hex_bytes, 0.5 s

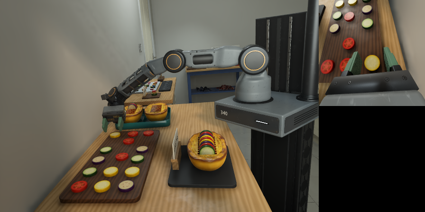R -240 345 964, -5 55 -84, -100 1 7, 58. Base. Camera 1253, -3 27 96, 100 10 0

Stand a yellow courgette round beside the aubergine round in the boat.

7667C28458008008006B4800800800
